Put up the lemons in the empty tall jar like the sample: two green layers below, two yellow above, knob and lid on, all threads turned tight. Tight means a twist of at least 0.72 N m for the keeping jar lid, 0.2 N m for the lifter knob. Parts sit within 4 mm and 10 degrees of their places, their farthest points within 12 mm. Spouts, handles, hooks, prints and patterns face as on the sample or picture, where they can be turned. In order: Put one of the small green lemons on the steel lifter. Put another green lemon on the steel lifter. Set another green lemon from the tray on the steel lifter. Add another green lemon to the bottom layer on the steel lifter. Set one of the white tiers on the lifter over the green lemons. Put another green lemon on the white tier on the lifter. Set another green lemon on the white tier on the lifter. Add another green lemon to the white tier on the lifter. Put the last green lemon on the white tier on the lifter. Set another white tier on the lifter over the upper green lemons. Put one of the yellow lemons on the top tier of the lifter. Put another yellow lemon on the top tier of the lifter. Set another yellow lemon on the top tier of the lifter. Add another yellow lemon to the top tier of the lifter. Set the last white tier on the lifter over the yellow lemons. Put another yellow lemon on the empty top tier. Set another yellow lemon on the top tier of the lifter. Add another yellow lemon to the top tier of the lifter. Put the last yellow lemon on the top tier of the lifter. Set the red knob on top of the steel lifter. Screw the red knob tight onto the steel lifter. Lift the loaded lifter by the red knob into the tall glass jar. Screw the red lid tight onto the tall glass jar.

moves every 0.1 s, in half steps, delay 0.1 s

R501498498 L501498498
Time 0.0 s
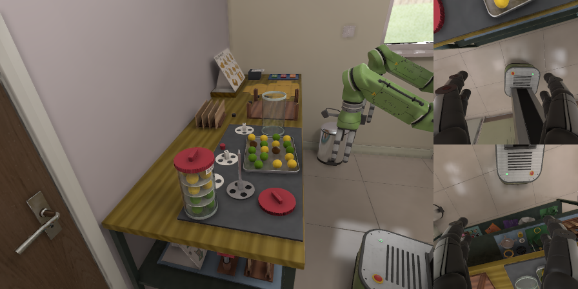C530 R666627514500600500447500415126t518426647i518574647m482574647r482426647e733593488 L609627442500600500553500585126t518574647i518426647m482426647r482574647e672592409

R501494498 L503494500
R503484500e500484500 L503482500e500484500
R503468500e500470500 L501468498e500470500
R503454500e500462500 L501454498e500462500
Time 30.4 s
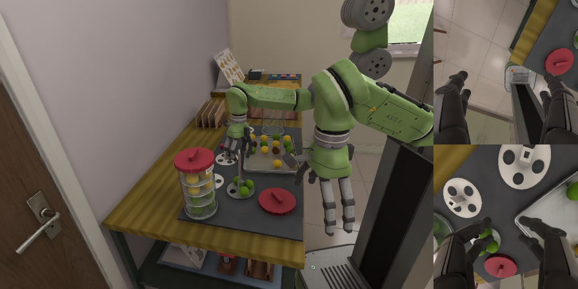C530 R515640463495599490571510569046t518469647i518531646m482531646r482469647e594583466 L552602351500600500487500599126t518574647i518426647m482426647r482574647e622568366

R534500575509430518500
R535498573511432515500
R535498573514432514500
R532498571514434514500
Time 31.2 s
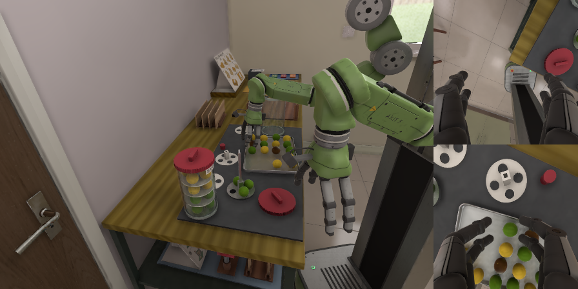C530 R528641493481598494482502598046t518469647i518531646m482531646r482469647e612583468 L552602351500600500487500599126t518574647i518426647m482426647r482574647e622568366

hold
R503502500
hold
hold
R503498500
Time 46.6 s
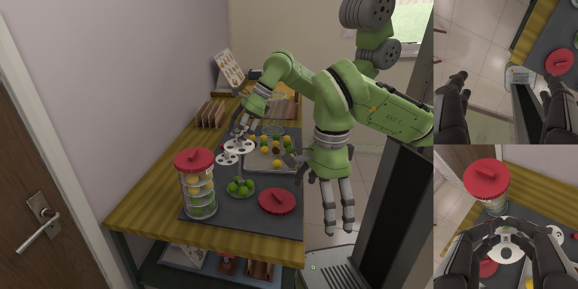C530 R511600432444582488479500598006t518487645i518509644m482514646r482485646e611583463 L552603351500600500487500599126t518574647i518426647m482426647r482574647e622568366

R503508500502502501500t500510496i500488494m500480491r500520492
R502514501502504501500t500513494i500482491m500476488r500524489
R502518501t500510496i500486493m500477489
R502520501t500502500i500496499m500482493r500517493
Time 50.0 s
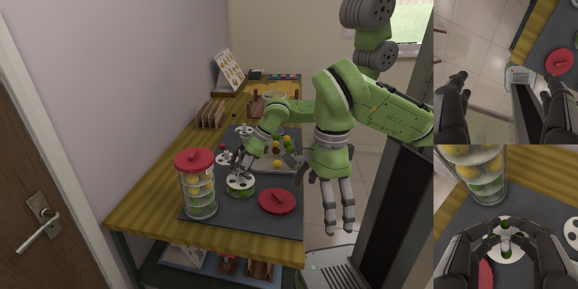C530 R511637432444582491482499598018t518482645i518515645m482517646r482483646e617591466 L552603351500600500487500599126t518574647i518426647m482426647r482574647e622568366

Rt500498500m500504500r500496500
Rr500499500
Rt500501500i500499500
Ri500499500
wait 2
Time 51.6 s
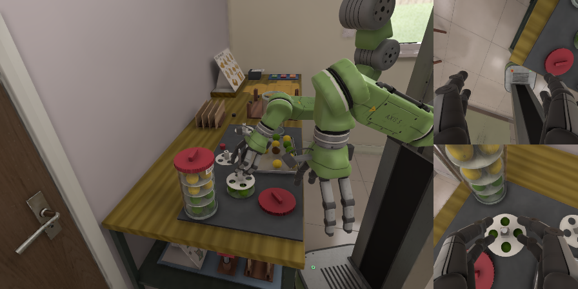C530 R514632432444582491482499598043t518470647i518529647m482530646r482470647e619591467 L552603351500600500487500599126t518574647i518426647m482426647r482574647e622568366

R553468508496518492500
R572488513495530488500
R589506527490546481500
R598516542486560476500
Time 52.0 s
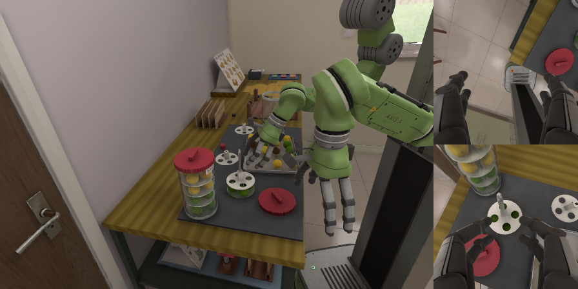C530 R527627435449586497499503600046t518469647i518531647m482531646r482469647e626588470 L552603351500600500487500599126t518574647i518426647m482426647r482574647e622568366

R593522557486566476500
R583524569489570475500
R571522580492572475500
R562520588495572478500
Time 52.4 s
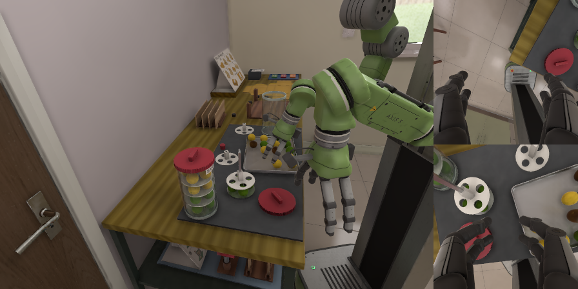C530 R547632449467594509548509587046t518469647i518531647m482531646r482469647e636586475 L552602351500600500487500599126t518574647i518426647m482426647r482574647e622568366

R555518593500572482500
R553516596503574484500
R552516598507574488500
R552518598515574492500
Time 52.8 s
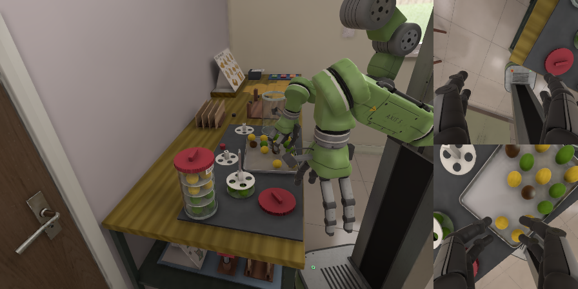C530 R559636469487597520587501549046t518469647i518531647m482531646r482469647e642584471 L552602351500600500487500599126t518574647i518426647m482426647r482574647e622568366

R555520590520572498500
R558522580522566502500
R549522559520550504500
R536520535517534504500
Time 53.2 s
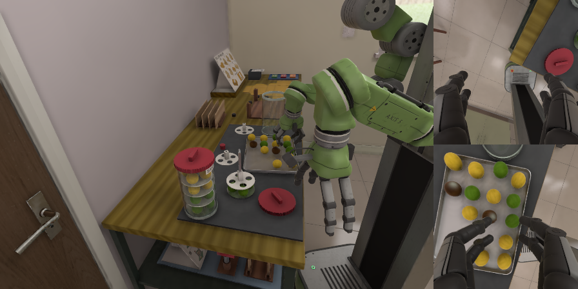C530 R571640488502594535600498501046t518469647i518531647m482531646r482469647e646584466 L552602351500600500487500599126t518574647i518426647m482426647r482574647e622568366

R500500500500500500500
hold
R502500501
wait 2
R506502505503504500500
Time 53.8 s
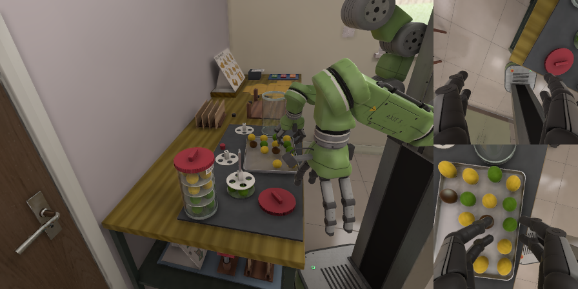C530 R571640488502593536600498499046t518469647i518531647m482531646r482469647e647584466 L552602351500600500487500599126t518574647i518426647m482426647r482574647e622568366

R511504509504508501500
R512506510504508501500e506508499
R514506509504508501500
R508504509506510502500
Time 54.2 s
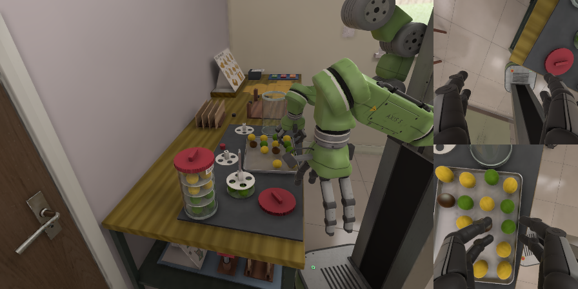C530 R573641489503592538600499495046t518469647i518531647m482531646r482469647e648584466 L552602351500600500487500599126t518574647i518426647m482426647r482574647e622568366

R500500497498498499500
hold
hold
hold
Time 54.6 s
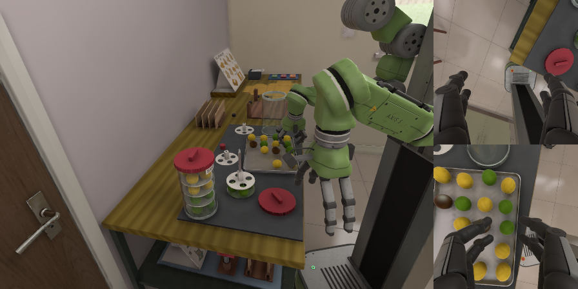C530 R574641489504592538600499494046t518469647i518531647m482531646r482469647e648585466 L552602351500600500487500599126t518574647i518426647m482426647r482574647e622568366

hold
R488502495506500492500
R475506492513502487500
R473506488520502485500
R483504489526502488500
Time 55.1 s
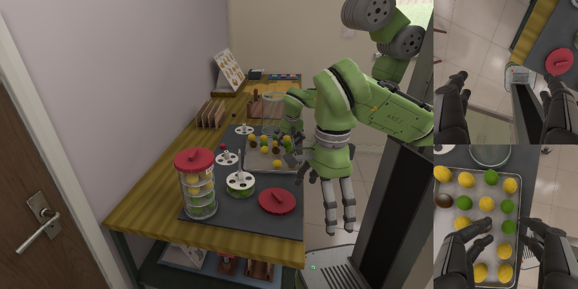C530 R571642489508590542600494494046t518469647i518531647m482531646r482469647e643586468 L552602351500600500487500599126t518574647i518426647m482426647r482574647e622568366

R506498492530502499500
R530494499534500510500
R533496504528500513500
R523500506518502513500
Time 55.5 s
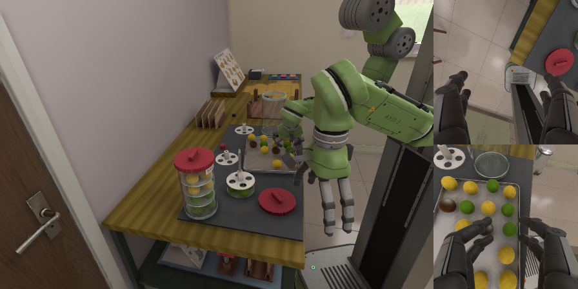C530 R572642487511578561599494491046t518469647i518531647m482531646r482469647e638586473 L552603351500600500487500599126t518574647i518426647m482426647r482574647e622568366

R510502503
hold
hold
hold
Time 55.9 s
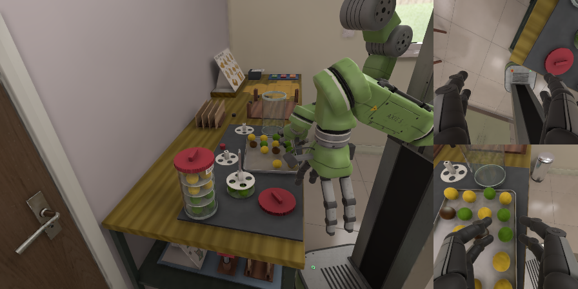C530 R575642488507573568599500490046t518469647i518531647m482531646r482469647e641586475 L552602351500600500487500599126t518574647i518426647m482426647r482574647e622568366

R502518507
R504536514503502500500
R504540517
R504536514
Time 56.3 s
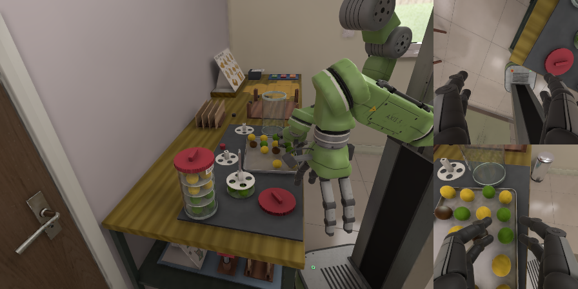C530 R574646490508573568599500489046t518469647i518531647m482531646r482469647e641587475 L552602351500600500487500599126t518574647i518426647m482426647r482574647e622568366

R501522508
hold
hold
hold
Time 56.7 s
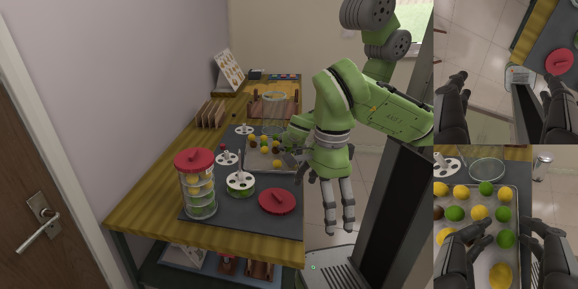C530 R575651492508573568599500489046t518469647i518531647m482531646r482469647e641589474 L552602351500600500487500599126t518574647i518426647m482426647r482574647e622568366

R503500500t500506500i500494500m500495500r500506500
Rt500510500i500489500m500489500r500511500
Rt500503499i500495499m500495499r500505499
R500500500t500501500i500499500m500499500r500501500
Rt500503500i500497500r500499500
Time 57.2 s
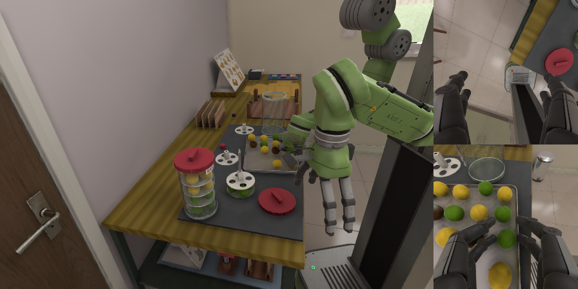C530 R575651492508573568599500489032t518476647i518524647m482527647r482475647e641589474 L552602351500600500487500599126t518574647i518426647m482426647r482574647e622568366

Rt500505499i500494499m500494499r500506499
Rt500507499i500490498m500490498r500510498
hold
Rt500504499i500494498m500489497r500509498
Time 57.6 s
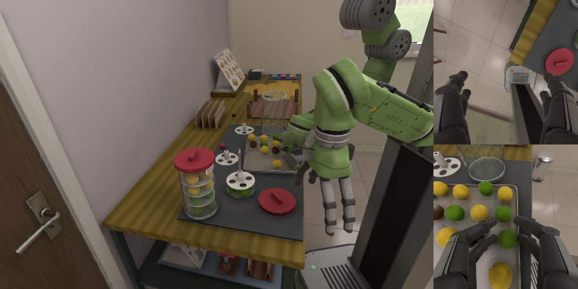C530 R575651492508573568599500489024t518480646i518519646m482527647r482477646e641589474 L552602351500600500487500599126t518574647i518426647m482426647r482574647e622568366

Rm500488497
R500496500
R500490500
R500474500
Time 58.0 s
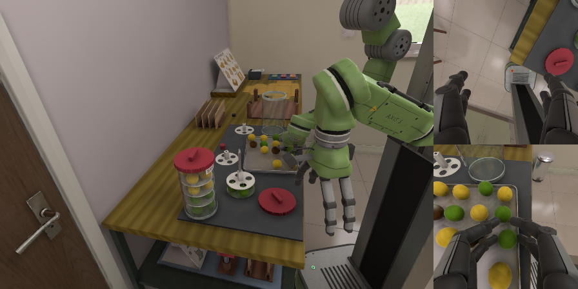C530 R575651492508573568599500489015t518483645i518514644m482526646r482478646e641589474 L552602351500600500487500599126t518574647i518426647m482426647r482574647e622568366

R500458500
R501456498499500502500r500509497
R497460495497504503500
R478474479495510509500
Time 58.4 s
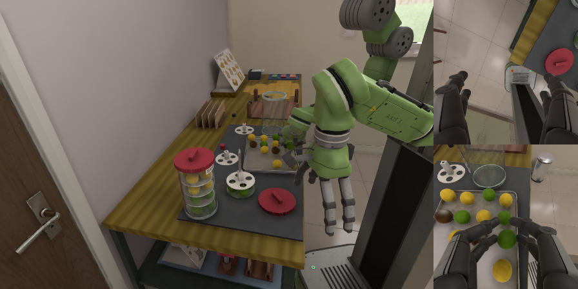C530 R574643491507573568599501489015t518483645i518514644m482526646r482478646e642587475 L552602351500600500487500599126t518574647i518426647m482426647r482574647e622568366

R458484460490518518500
R439488439483528527500
R428488421475536536500
R428486414468544541500
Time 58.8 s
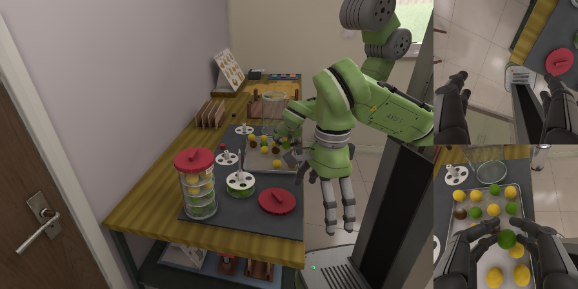C530 R566639483506579561596512476015t518483645i518514644m482526646r482478646e634588472 L552602351500600500487500599126t518574647i518426647m482426647r482574647e622568366

R435484415464550540500
R444482417462552536500
R448480418461554535500
R447480420459554531500
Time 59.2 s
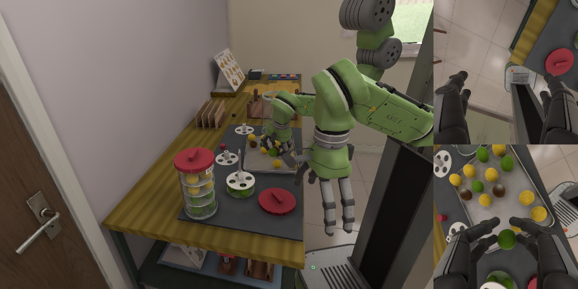C530 R551636464498592539574527439015t518483645i518514644m482526646r482478646e622592468 L552603351500600500487500599126t518574647i518426647m482426647r482574647e622568366

R446480418457556524500
R440482419457554517500
R439486423461548512500
R454496443470534508500
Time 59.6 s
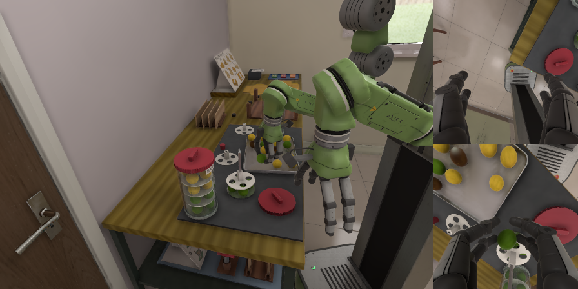C530 R538632445491599512537514408015t518483645i518514644m482526646r482478646e612595464 L552602351500600500487500599126t518574647i518426647m482426647r482574647e622568366

R471504466481522505500
R486504486490512502500
hold
hold
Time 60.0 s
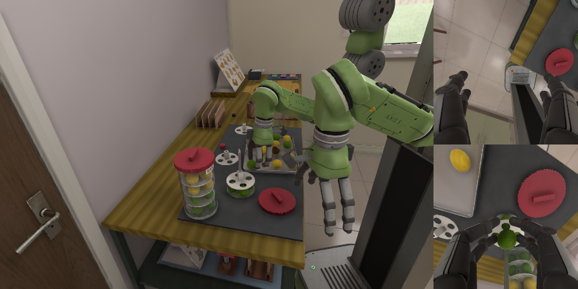C530 R530633435488599498519501402015t518483645i518514644m482526646r482478646e605597461 L552603351500600500487500599126t518574647i518426647m482426647r482574647e622568366

hold
hold
hold
R503500500
hold
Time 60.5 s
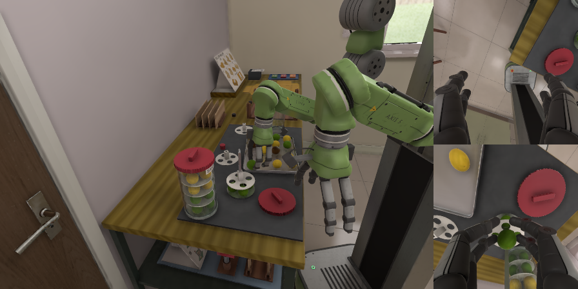C530 R530633435488599498519500402015t518483645i518514644m482526646r482478646e605597461 L552603351500600500487500599126t518574647i518426647m482426647r482574647e622568366

hold
hold
R497514500
R492528501
R490534499
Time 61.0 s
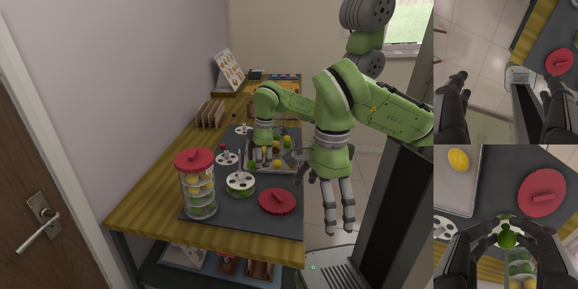C530 R530634435488599498519500402015t518483645i518514644m482526646r482478646e606598461 L552602351500600500487500599126t518574647i518426647m482426647r482574647e622568366

R490536499
R492532501
R493528502
R497516500
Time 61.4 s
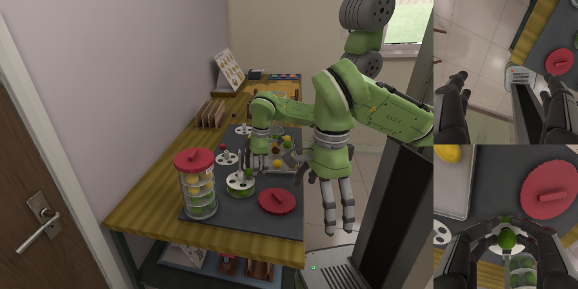C530 R527642435488599498519500402015t518483645i518514644m482526646r482478646e605599461 L552603351500600500487500599126t518574647i518426647m482426647r482574647e622568366

hold
hold
hold
hold
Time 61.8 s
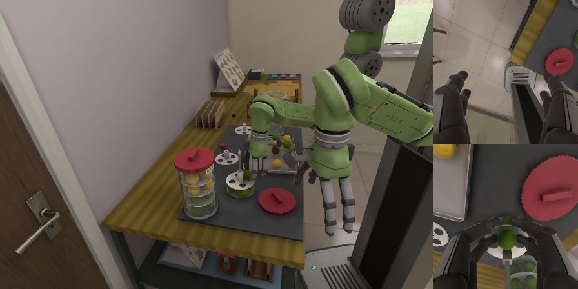C530 R527644435488599498519500402015t518483645i518514644m482526646r482478646e605599461 L552603351500600500487500599126t518574647i518426647m482426647r482574647e622568366

hold
Rt500496500i500504501m500494498r500505498
Rt500490502i500512503m500501500r500497500
Rt500487502i500516503m500505501r500492501
Rt500489502i500514502m500506501r500492501
Rt500494500m500505500r500493500
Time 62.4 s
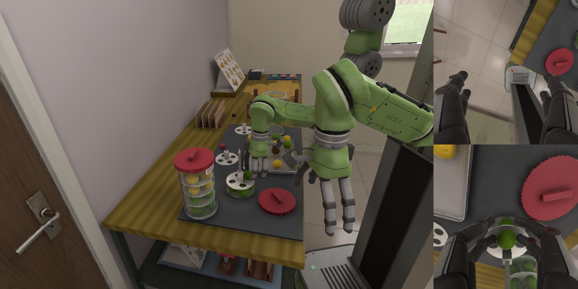C530 R527644435488599498519500402037t518473647i518525647m482528647r482473647e605599461 L552603351500600500487500599126t518574647i518426647m482426647r482574647e622568366

Rm500502500r500497500
hold
R502496501
R506480502
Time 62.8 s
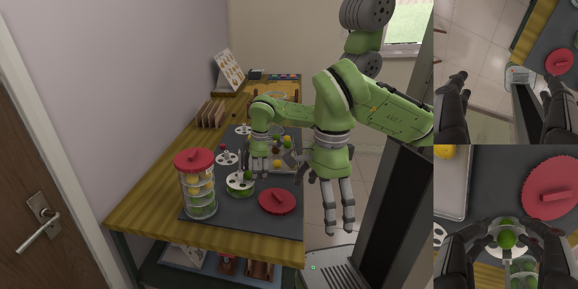C530 R527644435488599498519500402046t518469646i518531647m482531647r482468647e605599461 L552603351500600500487500599126t518574647i518426647m482426647r482574647e622568366

R513464503
R516452503
R519450505
R521464512498504499500
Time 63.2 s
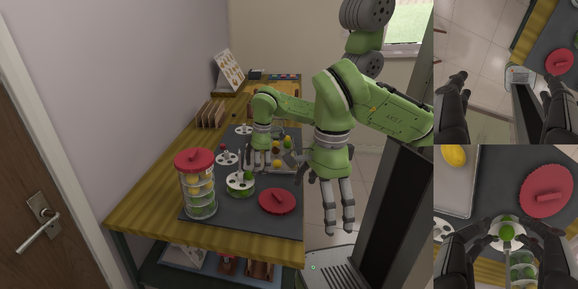C530 R529636436487599498519500402046t518469646i518531647m482531647r482468647e606598462 L552603351500600500487500599126t518574647i518426647m482426647r482574647e622568366

R525484523498508499500
R537500546497514497500
R551508566495522496500
R561514582495528496500
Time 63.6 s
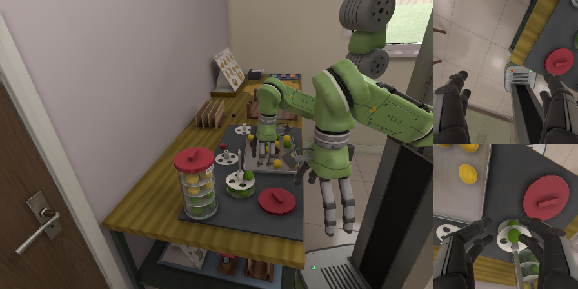C530 R536633443489599497511498401046t518469646i518531647m482531647r482468647e611598464 L552603351500600500487500599126t518574647i518426647m482426647r482574647e622568366

R568516590495532493500
R568516593496538489500
R568518593496542486500
R565518593496542483500
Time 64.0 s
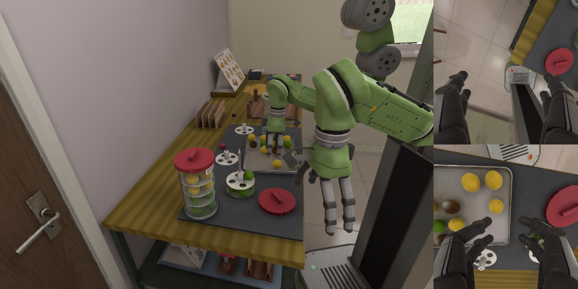C530 R550636463493600495484494402046t518469646i518531647m482531647r482468647e626598466 L552602351500600500487500599126t518574647i518426647m482426647r482574647e622568366

R564516595497544479500
R563516597496548476500
R563514597497548479500
R561514592498542480500
